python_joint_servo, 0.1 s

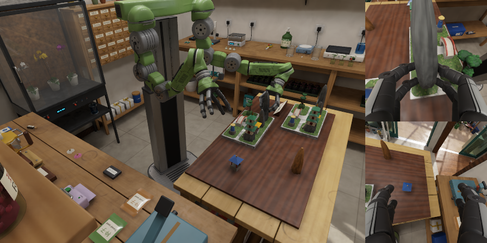R joints -11 -9 58 94 122 123 -150, 588 -161 300, 69 -13 -71, 20 -91 36, 126, tips 18 -74 147, 18 74 147, -18 74 147, -18 -74 147. L joints 35 6 62 24 97 -141 36, 514 304 107, 11 -70 -70, -99 -15 0, 29, tips 19 21 146, 18 -24 146, -18 -22 146, -18 25 146. Torso joints 785. Base. Camera 1168 -742 793, -69 48 -55, 60 80 -5
right.servo_j([-0.200, -0.164, 1.006, 1.642, 2.128, 2.148, -2.612])
right.gripper.move(0.126)
right.move_thumb(0.018, -0.074, 0.147)
right.move_index(0.018, 0.074, 0.147)
right.move_middle(-0.018, 0.074, 0.147)
right.move_ring(-0.018, -0.074, 0.147)
left.servo_j([0.611, 0.102, 1.079, 0.416, 1.696, -2.455, 0.632])
left.gripper.move(0.029)
left.move_thumb(0.019, 0.021, 0.146)
left.move_index(0.018, -0.024, 0.146)
left.move_middle(-0.018, -0.022, 0.146)
left.move_ring(-0.018, 0.025, 0.146)
torso.move(0.785)
base.move(0.000, 0.000, 0.000)

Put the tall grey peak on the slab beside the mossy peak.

left.servo_j([0.611, 0.098, 1.081, 0.419, 1.695, -2.454, 0.631])
left.gripper.move(0.015)
left.move_thumb(0.019, 0.011, 0.143)
left.move_index(0.018, -0.007, 0.141)
left.move_middle(-0.018, -0.006, 0.141)
left.move_ring(-0.018, 0.007, 0.141)
